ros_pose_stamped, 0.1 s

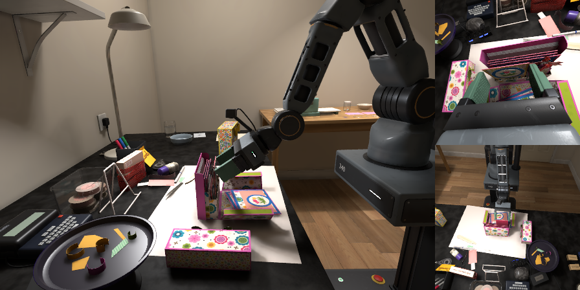R 545 83 124, 83 0 -55, 0 -100 0, 76. Camera 531 654 352, 4 -96 -28, -100 -3 -4
pose: {position: {x: 0.5448, y: 0.0832, z: 0.1237}, orientation: {x: -0.881, y: -0.001, z: -0.473, w: 0.001}}
gripper: {position: 0.0755}

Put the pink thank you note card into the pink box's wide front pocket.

pose: {position: {x: 0.5471, y: 0.0840, z: 0.1145}, orientation: {x: -0.884, y: -0.003, z: -0.467, w: 0.000}}
gripper: {position: 0.0699}
